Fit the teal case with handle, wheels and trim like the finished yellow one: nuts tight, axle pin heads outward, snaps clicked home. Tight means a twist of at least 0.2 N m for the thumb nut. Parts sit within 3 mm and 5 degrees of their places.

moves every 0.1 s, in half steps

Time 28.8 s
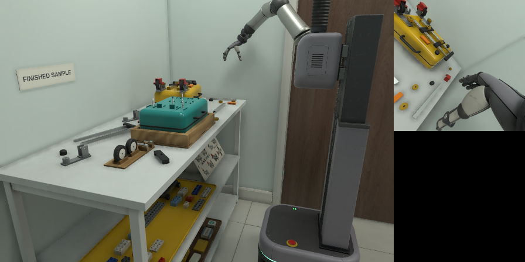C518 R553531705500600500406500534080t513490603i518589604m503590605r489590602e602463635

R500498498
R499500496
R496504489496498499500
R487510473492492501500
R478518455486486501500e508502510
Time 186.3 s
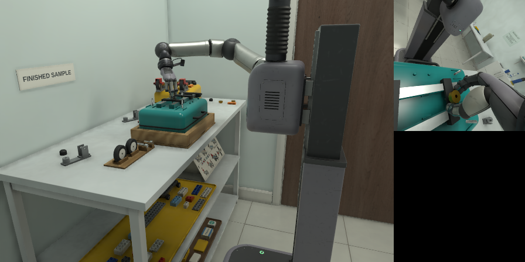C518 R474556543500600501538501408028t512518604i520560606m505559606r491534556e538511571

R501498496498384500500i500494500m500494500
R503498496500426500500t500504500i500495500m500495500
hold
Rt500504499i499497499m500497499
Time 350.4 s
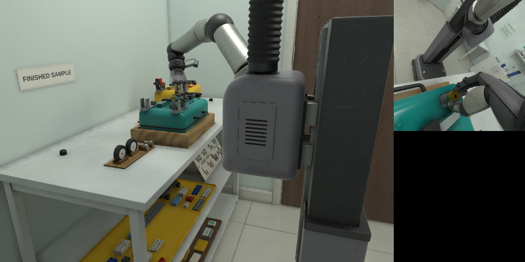C518 R486555526500600501510501400018t512523604i520555606m505554605r492535548e521492490

R500498498500630502500t503516495i499489496m499492497e560454482
R500498498498636502500t504520493i498487496m499490496r500501499
R500498498498638500500t504522492i498487496m499490496e542438449
R500498498498638500500t504523492e505436426
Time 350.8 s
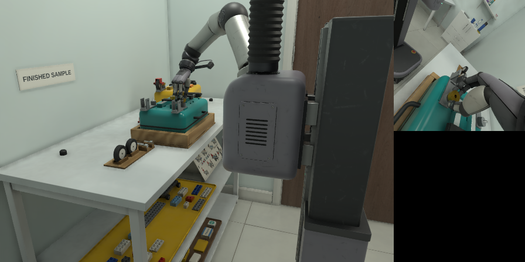C518 R486555526500600501447501415017t512523604i520554606m505553605r491536547e531483486

R500496498498636500500t504522492e466440405
R500496498500636500500t505521493i498488496m500492497e450448393
R500496498502636500500t505518494i498490496m501494497e433462386
R500496498502636500500t505516495i498491497m501495498e432474384
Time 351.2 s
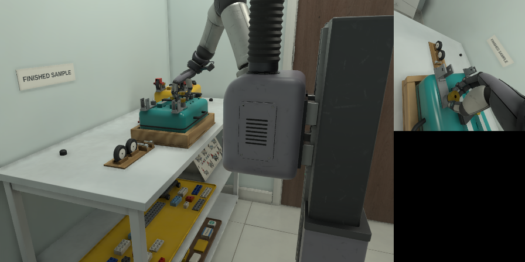C518 R486555526500600500401500487017t512523604i520553606m505552605r491536547e524474470

R500498498502636500500t503511497i499494498m500497499
R500498498500636500500t501504499i500498499m499498499e424502383
R500498498500628500500t499500500i500501500m499500500
R498498498502590500500t500498500i500502500m500502500
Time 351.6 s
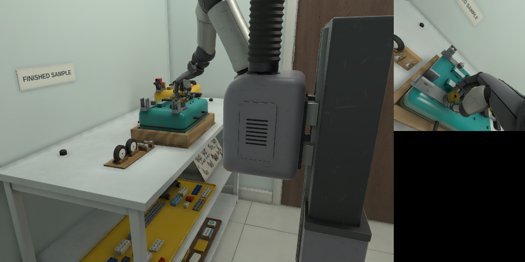C518 R487555526500600500420500560019t512522604i521555605m504553605r491536547e512473451

R499498496502542500500t500497500i500503500m500503500
R501500496500476500500t501496500i500504500m500504500
R500500498500420500500t501494500i500507500m500507500r500499504e552482570
R500500500500384500500t501497500i499505500
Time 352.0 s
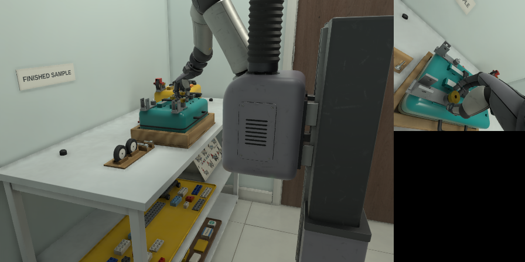C518 R487555525500600500426500567027t512518604i521558605m504557605r492536547e512473450

R500498500502370500500r500500505e562500609
R500498498502366500500m501501500r500499505
R501498496500366500500m501501500e534530602
R503498496500366500500r500499503
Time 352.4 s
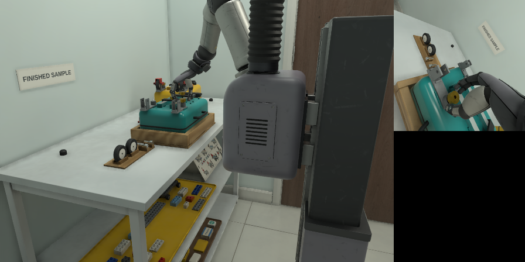C518 R486555526500600501400500490033t512516604i520562606m505562605r492534554e521474468

R502500498500366500500e504550588
R502500498500366500500
R502498498500366500500e478560567
R502498498500366500500
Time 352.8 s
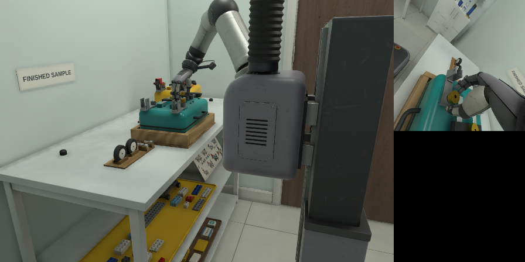C518 R486555526500600501436501423034t512516604i520562606m506563605r492534555e521483481

R502498498498366500500t500504500i500495500m500496500
R500498498498366500500t500505500m500495500e488550545
R500498498498374500500t500505500i500494500m500495500e505542541
R502498500500410500500t500504500i500494500m500495500
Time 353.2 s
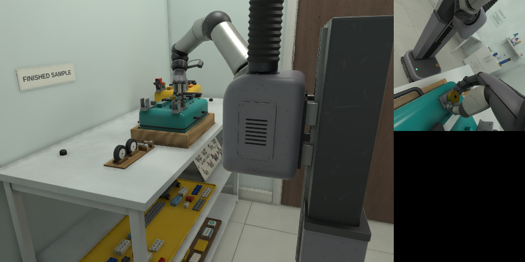C518 R486555525500600500508500400025t513520604i520557606m505558605r492534555e518491488

Rt500499500m500495500
Rt501508498i499495499m500496499r500500499
R500498498t502521493i498489496m499491496r500500498
Rt504532486i498483493m499486493
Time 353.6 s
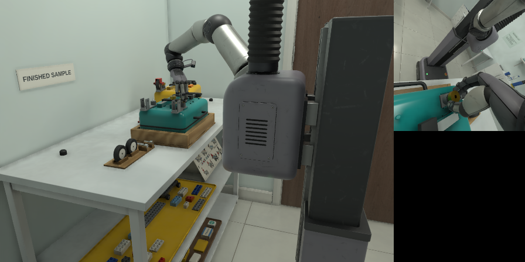C518 R486555525500600500528500404020t513522604i520555606m505555605r492534555e518493490

Rt504532485i498482493m499485493r500500498
Rt504532485i497481492m500485493r500500498
Rm500485493r500500498
Rt504530486i497482493r500500498
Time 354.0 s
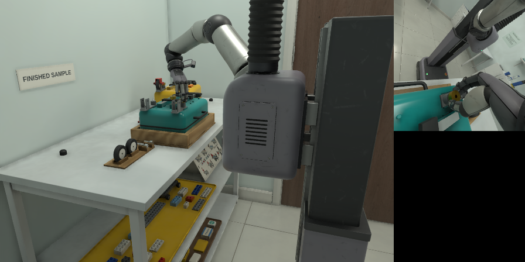C518 R486556526500600500528500404017t512524604i519554605m505553604r492534552e518493490

Rt503527489i498484495m499488495r500500498
Rt503524491i498486496m499490496r500500498
Rt503521493i498488496m500491497r500500498
Rt503517494i498490496m501493497r500501498
Rt502515496i499491497m501494498r500501498
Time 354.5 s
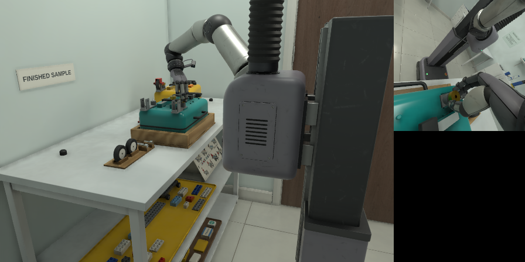C518 R486555526500600500528500404017t512524604i520554605m505554605r492534549e518493490

R500498498502522500500t502511497i499493498m500496498
R500498498502564500500t502514496i499491497m500494497r500501499
R500498498500602500500t502516495i498490497m500493497
R500498498500624500500t503521493i497487496m500491496
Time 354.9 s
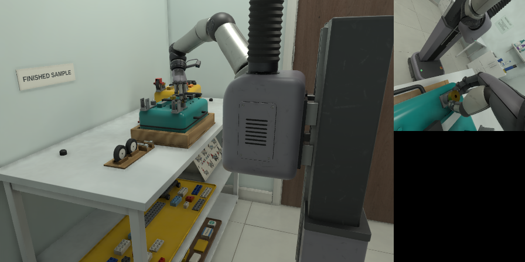C518 R486556526500600501501501400018t512524604i521554605m505554605r492536547e522491490

R500496498498632502500t504526490i497485495m499488495
R500496498500634502500t505527489e558442462
R500496498498634502500i498485494e529438440
R498496498498636500500t505525490i498486495m500490496e487438416
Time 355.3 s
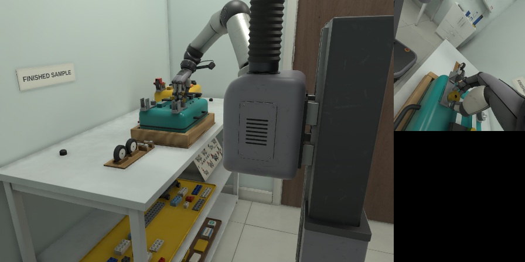C518 R486556526500600500432500427017t511524604i520554605m505553604r492536547e531482485

R498496498500636500500t505523491m500491496e455444398
R500496498500636500500t505521493i497489496m500492497e433456388
R500496500502636500500t505518494i498490497m500493497e429468386
R502496500500634500500t505516495i498491497m500494498
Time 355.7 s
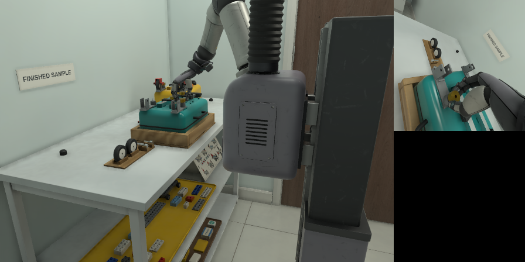C518 R486555525500600500400500497017t511524604i520554605m505553605r492536547e523474467

R502496500500634500500t502508498i499495499m500497499e433492386
R500498498500634500500t499500500i500499500m499500500
R500498498502612500500t499499500i500501500m500501500
R500498498502570500500t499498500i500502500m500503500
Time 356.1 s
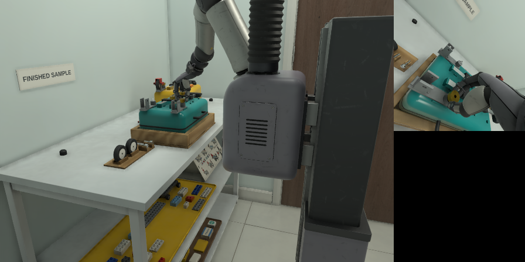C518 R486555526500600500420500560020t511522604i521555606m505554605r492536547e511474449

R502498498500510500500t500497500i500504500m500504500
R500498500500446500500t501494500i500507500m500507500r500499502e536486547
R500498500500400500500t502495500m500505500r500499504
R500500500502374500500r500498505e566494607
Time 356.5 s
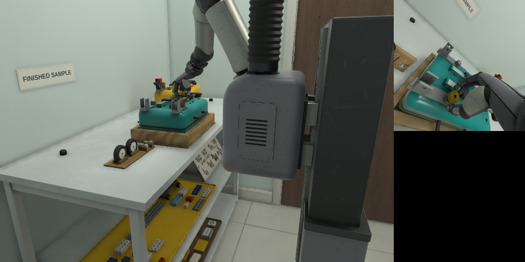C518 R486555526500600500416500555032t511517604i521561606m505561605r492535549e514473452

R500500498502366500500t501499500m500501500r500499505
R500498498502364500500i499500500r500499504e542524605
R503498496500366500500
R502498498500366500500e512546592
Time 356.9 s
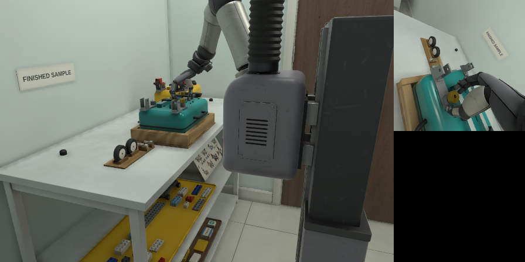C518 R486555526500600501402500480034t512516604i520562606m505562605r492533555e522475470

R502498498500366500500r500500501
R502500498500366500500e485558572
R502500498500366500500
R502498498498366500500
